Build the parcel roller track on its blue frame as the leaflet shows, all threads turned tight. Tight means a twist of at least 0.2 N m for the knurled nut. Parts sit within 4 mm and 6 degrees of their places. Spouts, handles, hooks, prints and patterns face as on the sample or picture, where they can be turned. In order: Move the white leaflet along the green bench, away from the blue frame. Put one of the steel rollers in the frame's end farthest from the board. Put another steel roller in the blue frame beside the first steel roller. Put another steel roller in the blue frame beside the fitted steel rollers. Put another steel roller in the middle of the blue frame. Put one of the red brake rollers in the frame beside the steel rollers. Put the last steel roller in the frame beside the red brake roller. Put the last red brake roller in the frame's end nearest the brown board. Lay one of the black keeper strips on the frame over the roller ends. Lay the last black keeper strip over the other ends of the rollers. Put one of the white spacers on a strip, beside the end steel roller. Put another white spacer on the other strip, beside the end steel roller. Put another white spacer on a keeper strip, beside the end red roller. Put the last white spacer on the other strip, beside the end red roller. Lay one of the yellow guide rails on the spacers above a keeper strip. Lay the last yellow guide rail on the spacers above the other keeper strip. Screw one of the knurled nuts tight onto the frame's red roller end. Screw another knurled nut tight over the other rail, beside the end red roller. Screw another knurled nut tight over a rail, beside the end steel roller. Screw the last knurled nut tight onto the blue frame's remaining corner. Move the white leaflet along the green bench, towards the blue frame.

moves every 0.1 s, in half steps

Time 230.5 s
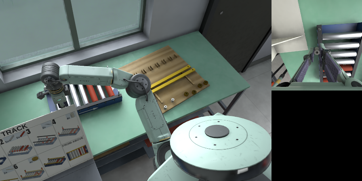C555 R426740393501600499467501594014e513701399

R427502494
R451500497
R470502500
R488502502
hold
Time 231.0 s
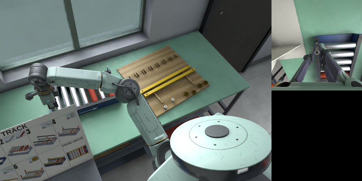C555 R414740392500600500467500594014e501703393

hold
R499498502
hold
R500500500
hold
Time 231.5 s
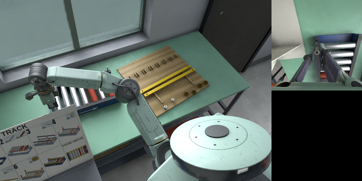C555 R414740392500600500467500594014e501703393

hold
hold
R493502497
R488502493
R482506491
R484508491
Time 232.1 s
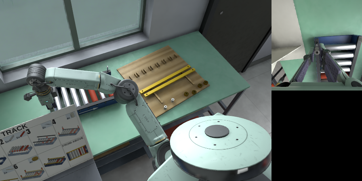C555 R412741391500600500467500594014e499703392

R490510494500508500500
R496508498500516500500
R500506500500518500500
R500506500500518500500
R500506500500520500500
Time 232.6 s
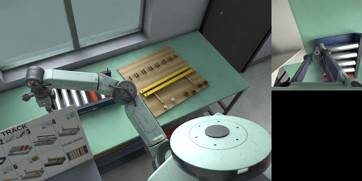C555 R411743390500600500478500598014e498704391

R500506500500520500500
hold
R500502500500504500500
hold
hold
R500510500
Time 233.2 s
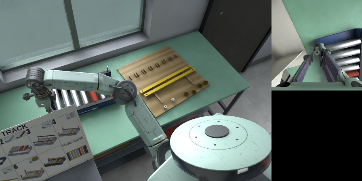C555 R411744390500600500487500599014e498704392

R500518500
R500516500
hold
hold
R500506500
R497502501
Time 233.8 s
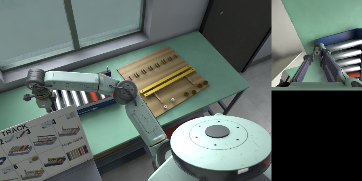C555 R411745390500600500487500599014e499705392

R499502502
hold
hold
R502500501
hold
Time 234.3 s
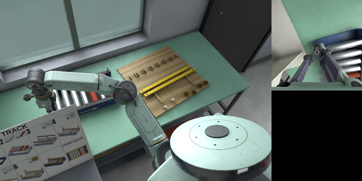C555 R411746390500600500487500599014e499705392

R503500499
hold
R501500498
R498500499
hold
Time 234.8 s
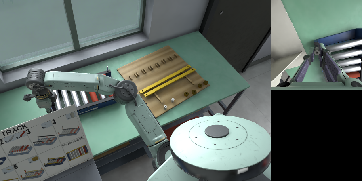C555 R411746390500600500487500599014e499705392

R499502502
R501506503
hold
hold
R500500500
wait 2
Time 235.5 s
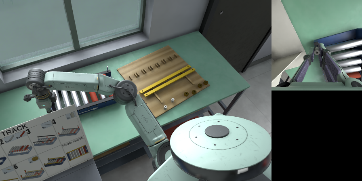C555 R411746390500600500487500599014e499705392

R500506500
R500512500
R500518500
R500522500
R500522500
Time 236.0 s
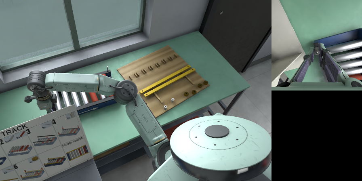C555 R411750390500600500487500599014e499706393

R500520500
R500514500
R500510500500500500512
hold
hold
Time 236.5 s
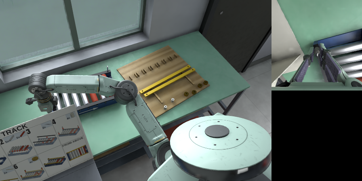C555 R411753390500600500487500599018e500708394

hold
hold
hold
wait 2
R500490500
R502474501
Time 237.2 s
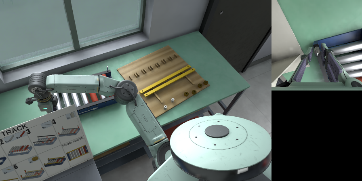C555 R411752390500600500487500599026e500708394

R510450502
R524434504
R559446509
R593470515500502500500
R615490519
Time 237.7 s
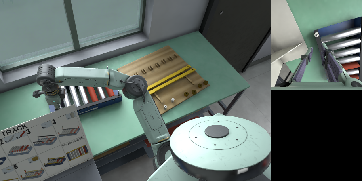C555 R421741392500600500487500599026e509701397

R622496520
R620500519
R618500518499502497500
R621500517
R621500517
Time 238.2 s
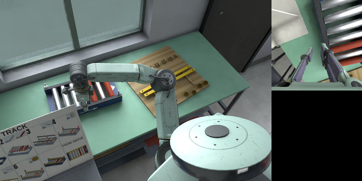C555 R455740397499600501489499599026e540699405

R620502519
R620502519498502499500
R618500518
R620500519
R620502519
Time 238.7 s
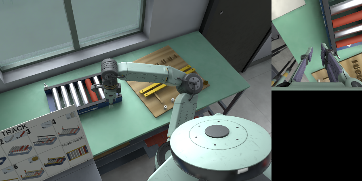C555 R485740402499600501490499599026e570702404

R622502520499502497500
R621500517
R622500518
R620500519e601518444
R622502520e601508429
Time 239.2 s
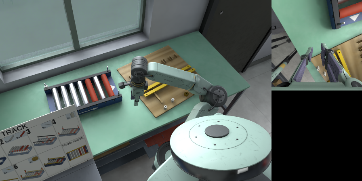C555 R515740407500600500491499600026e598709394

R618500518498502499500e593496417
R620502519e586500412
R618504518e574498409
R616512518501502498500e568504409
R600534515e554504416
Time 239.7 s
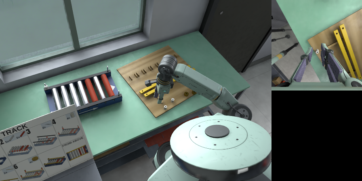C555 R542741411499600500492500600026e619709371

R577558512e543510431
R546568508e528518459
R522562505e518524483
R506546502
R502530501
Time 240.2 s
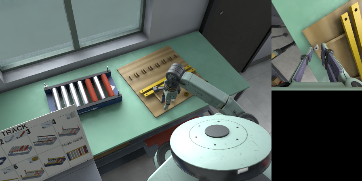C555 R554756413500600500492500600026e626714362

hold
hold
R500500500
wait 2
R500506500
R501514498
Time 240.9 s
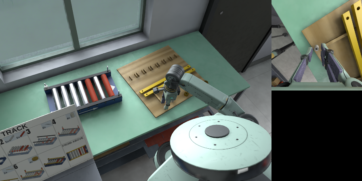C555 R554758413500600500492500600026e626715362

R501524498
R503528499
R501526498
R500518500
hold
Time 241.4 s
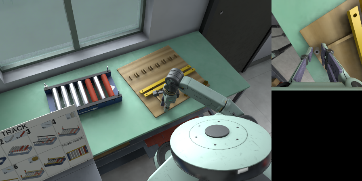C555 R554763412500600500492500600026e627718361

hold
hold
R500500500500500500482
hold
hold
hold
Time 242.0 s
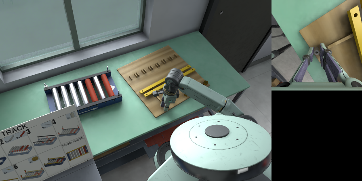C555 R554764413500600500492500600018e627718362

hold
hold
hold
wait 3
R500488500
R500474500
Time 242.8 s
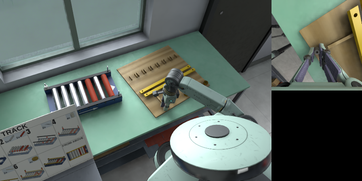C555 R554763413500600500492500600013e627718362

R500450500
R497430501
R481418514
R460418529
R433438546
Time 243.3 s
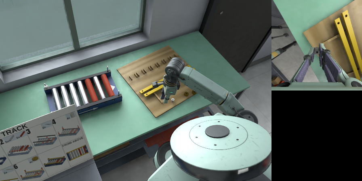C555 R550746415500600500492500600013e622709365

R417460559e431470584
R409482564e426486591
R406494565e422500589
R403500566
R403502568
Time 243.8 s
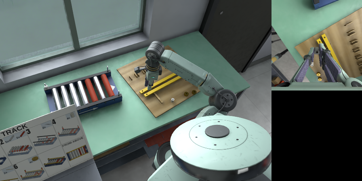C555 R528740431500600499492501600013e602705387

R405502569
R407502568
R405502567
R405504567
R407504568
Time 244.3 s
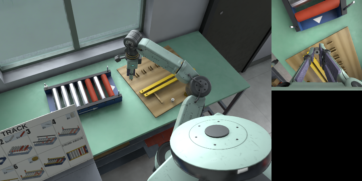C555 R506740446500600499492501600013e577703402

R407502568
R411502565
R417504559
R432504550
R445504540
